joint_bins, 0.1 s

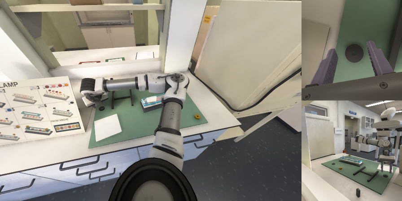R joints 19 100 -89 116 -105 73 62, 659 345 54, 36 30 -88, 64 -77 0, 50. Torso joints 625. Base. Head 3 46. Camera 251 4 518, 70 3 -71, 5 -100 0

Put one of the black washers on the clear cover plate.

128 126 125 129 124 126 129 116 128 128 128 128 128 128
